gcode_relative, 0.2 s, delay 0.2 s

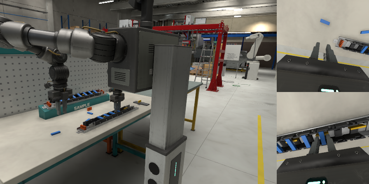R 378 -122 46, 0 0 -100, 12 -99 0, 24. L 352 300 146, 0 0 -100, 11 -99 0, 22. Base. Camera -505 712 476, 62 -75 -23, -76 -64 4

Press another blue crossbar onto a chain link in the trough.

T1 G91 G1 X33.7 Y21.5 Z5.2 A0.0 B0.0 C0.3 S35.8
